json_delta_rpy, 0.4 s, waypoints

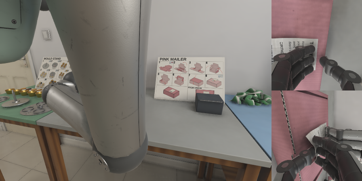R 534 65 890, 86 6 -50, 50 4 86, 0, tips 0 -8 145, 23 1 145, 0 6 146, -23 0 146. L 641 70 886, 10 0 -99, 99 7 10, 9, tips 0 14 145, 23 -12 146, 0 -12 146, -23 -12 147. Base. Camera -16 -313 1121, 88 35 -31, 36 -93 -2

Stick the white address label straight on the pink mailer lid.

{"right": {"position": {"x": -0.2, "y": 0.3, "z": -0.1}, "thumb": {"thumb_x": 0.0, "thumb_y": 4.9, "thumb_z": -2.0}, "index": {"index_x": 0.0, "index_y": -1.1, "index_z": -0.4}, "middle": {"middle_x": 0.0, "middle_y": -7.5, "middle_z": -2.7}, "ring": {"ring_x": 0.0, "ring_y": -1.0, "ring_z": -0.4}}, "left": {"position": {"x": -3.3, "y": -0.1, "z": 0.2}, "rotation": {"roll": 0.1, "pitch": -0.2, "yaw": -0.1}, "grip": 0.08, "thumb": {"thumb_x": 0.0, "thumb_y": 0.1, "thumb_z": 0.0}, "index": {"index_x": 0.0, "index_y": -0.4, "index_z": 0.3}, "middle": {"middle_x": 0.0, "middle_y": -0.9, "middle_z": 0.3}, "ring": {"ring_x": 0.0, "ring_y": 0.0, "ring_z": 0.3}}, "base": {"forward": -0.3, "left": 0.5, "turn_left": 0.0}}
